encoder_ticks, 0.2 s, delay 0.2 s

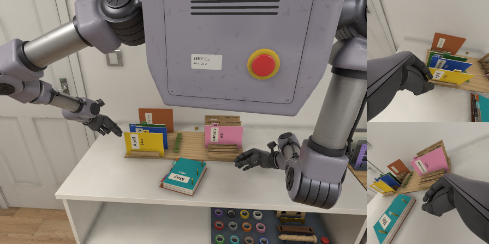R joints -12 -5 93 59 -59 -6, 353 -31 82, -19 86 -47, 98 13 -15, 4, tips 15 37 125, 21 57 125, 5 57 125, -12 57 122, -30 58 110. L joints -43 66 103 71 -10 50, 340 481 164, 18 -64 -75, -84 -49 23, 9, tips 15 -35 125, 22 -59 125, 5 -58 126, -11 -40 66, -27 -38 59. Torso joints 713. Base. Camera -479 -27 690, 86 23 -46, 25 -97 -2
1907,1993,3102,2716,1372,1981,4,15,37,125,21,57,125,5,57,125,-12,57,122,-30,58,110,1557,2804,3219,2853,1929,2622,9,15,-35,125,22,-59,125,5,-58,126,-11,-40,66,-27,-38,59,713,0,0,2048

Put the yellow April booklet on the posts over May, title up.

1907,1993,3102,2716,1372,1981,4,15,37,125,21,57,125,5,56,125,-12,57,122,-31,58,110,1687,2779,3141,2970,1820,2300,8,15,-35,125,21,-59,125,5,-58,126,-12,-41,65,-27,-38,59,713,0,0,2048
